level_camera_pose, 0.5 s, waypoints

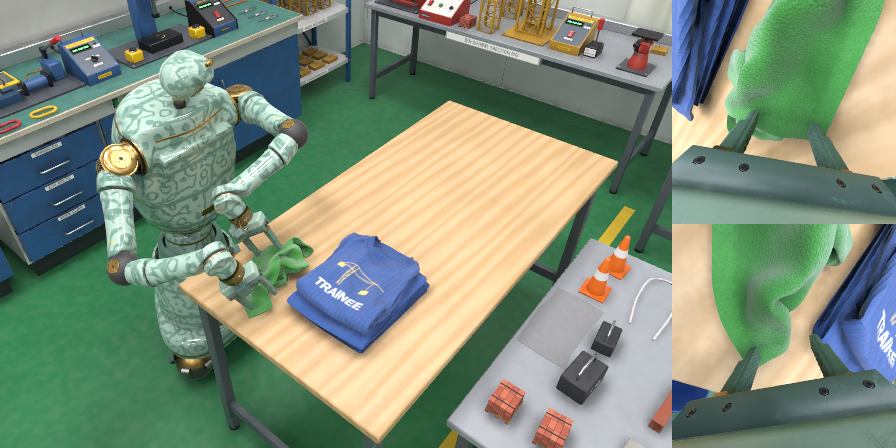R -221 1190 1084, 47 87 14, 84 -49 24, 70. L -223 1188 1286, 49 87 -7, -86 50 12, 69. Base. Camera 2033, -1 65 76, 100 1 0
R445798521547587514584451524070 L444797572549587493414550512069 B500500500

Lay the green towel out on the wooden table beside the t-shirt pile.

R444799520547587514584451524070 L445799571
